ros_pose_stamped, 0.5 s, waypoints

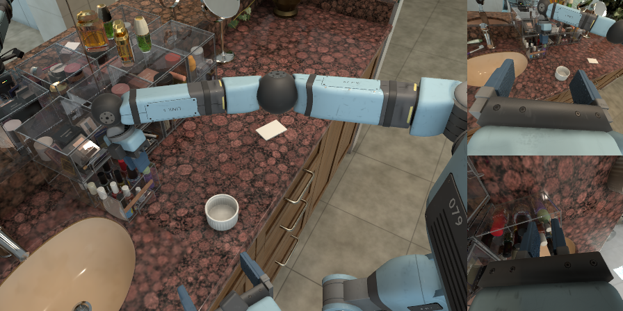R 805 -279 112, -24 10 -97, -89 38 26, 22. L 542 102 306, 58 -80 -14, -81 -58 -3, 94. Camera 487 326 842, 7 -66 -74, -100 -9 -2
right_pose: {position: {x: 0.8049, y: -0.2793, z: 0.1123}, orientation: {x: 0.547, y: -0.827, z: -0.109, w: 0.070}}
right_gripper: {position: 0.0220}
left_pose: {position: {x: 0.5420, y: 0.1019, z: 0.3060}, orientation: {x: 0.668, y: -0.354, z: 0.587, w: 0.290}}
left_gripper: {position: 0.0940}

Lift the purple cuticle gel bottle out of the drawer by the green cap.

right_pose: {position: {x: 0.8027, y: -0.2783, z: 0.0961}, orientation: {x: 0.547, y: -0.827, z: -0.108, w: 0.070}}
left_pose: {position: {x: 0.5420, y: 0.1020, z: 0.3060}, orientation: {x: 0.668, y: -0.354, z: 0.587, w: 0.290}}
